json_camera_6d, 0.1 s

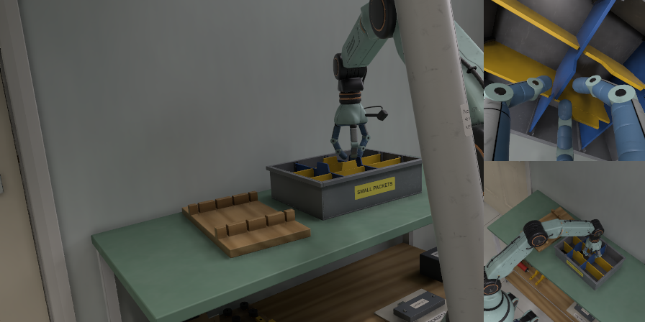R 315 -17 1227, 8 97 23, -89 17 -41, 28, tips 0 -25 146, 17 10 146, -17 11 146. Base. Camera 382, -8 -97 -21
{"arm": {"position": [0.315, -0.017, 1.227], "rotation": [0.440, 0.167, -0.882, -0.894, 0.173, -0.414], "gripper": 0.028, "thumb": [0.000, -0.025, 0.146], "index": [0.017, 0.010, 0.146], "middle": [-0.017, 0.011, 0.146]}, "base": [0.000, 0.000, 0.000]}

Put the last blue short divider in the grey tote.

{"arm": {"position": [0.313, -0.049, 1.217], "rotation": [0.440, 0.159, -0.884, -0.894, 0.174, -0.414], "gripper": 0.032, "thumb": [0.000, -0.024, 0.147], "index": [0.021, 0.012, 0.146], "middle": [-0.020, 0.012, 0.146]}, "base": [0.000, 0.000, 0.000]}
